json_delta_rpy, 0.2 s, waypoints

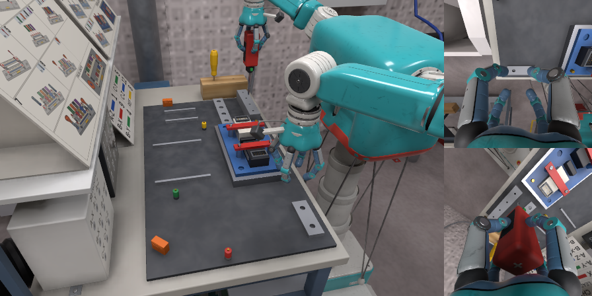R 322 -196 284, -1 -1 -100, 100 0 -1, 35, tips 0 -24 122, 24 0 122, 0 25 122, -24 0 122. L 370 309 199, 0 0 -100, 71 -71 0, 45, tips 0 29 123, 29 0 123, 0 -29 123, -29 0 123. Base. Camera 625 780 636, -17 -78 -60, -98 21 1

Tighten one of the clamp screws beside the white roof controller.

{"right": {"position": {"x": 0.1, "y": 50.0, "z": -0.1}, "rotation": {"roll": 0.2, "pitch": -0.1, "yaw": 0.0}, "grip": 0.16, "thumb": {"thumb_x": 0.0, "thumb_y": 31.3, "thumb_z": -21.5}, "index": {"index_x": -42.6, "index_y": 0.0, "index_z": -35.0}, "middle": {"middle_x": 0.0, "middle_y": -42.9, "middle_z": -34.5}, "ring": {"ring_x": 42.7, "ring_y": 0.0, "ring_z": -35.5}}, "left": {"position": {"x": -0.1, "y": 0.2, "z": 0.4}, "rotation": {"roll": -0.1, "pitch": 0.0, "yaw": 0.0}, "thumb": {"thumb_x": 0.0, "thumb_y": 0.8, "thumb_z": -0.4}, "index": {"index_x": 0.1, "index_y": 0.0, "index_z": -0.2}, "middle": {"middle_x": 0.0, "middle_y": 0.1, "middle_z": 0.8}, "ring": {"ring_x": -0.3, "ring_y": 0.0, "ring_z": -0.2}}, "base": {"forward": 0.1, "left": 0.0, "turn_left": 0.0}}
